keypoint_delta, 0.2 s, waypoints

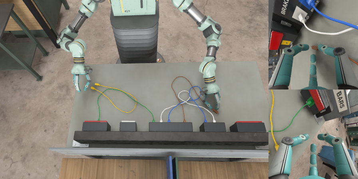R -389 992 481, -6 63 -77, -89 -39 -25, 29, tips 0 -23 147, 19 11 147, -20 11 147. L 398 1109 392, 22 58 -78, -91 41 5, 29, tips 0 23 146, 19 -11 146, -19 -12 146. Base. Camera 1988, -7 90 42, 100 7 0

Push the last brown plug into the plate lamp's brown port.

R500501501499499497499499498t500500500i500500500m500501500 L492518478533496503515504513t500492500i494503500m507504500 B500500500
